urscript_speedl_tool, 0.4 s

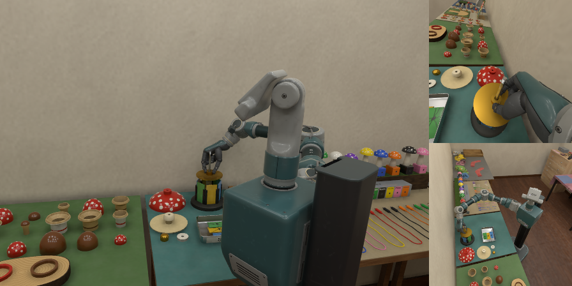R 3 505 1283, -10 92 -39, -97 1 26, 10, tips 16 29 124, 17 63 126, 7 45 63, -10 43 56, -22 42 51. Base. Camera 653, 1 29 96, 100 -5 0

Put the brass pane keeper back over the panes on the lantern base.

speedl(in_tool([-0.020, 0.000, 0.043, 0.00, 0.00, 0.00]), a=5)
rq_move(226)
set_thumb([-0.004, -0.046, 0.013])
set_index([-0.006, 0.044, 0.015])
set_middle([0.000, 0.000, 0.000])
set_ring([0.000, 0.000, 0.000])
set_little([0.000, 0.000, 0.000])
set_base([0.000, 0.000, 0.000])
